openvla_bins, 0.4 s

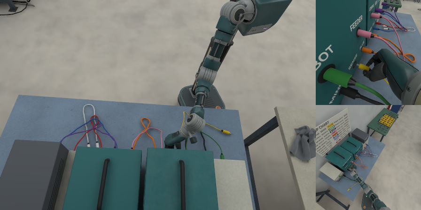R 71 257 1062, -2 87 50, -100 -3 2, 5, tips 17 33 124, 15 61 125, 7 46 62, -10 43 56, -22 42 51. Base. Camera 1108, 8 -48 -87

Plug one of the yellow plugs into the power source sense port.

127 129 129 131 125 122 0 128 128 128 128 128 128 128 128 129 128 128 128 128 128 128 128 128 128
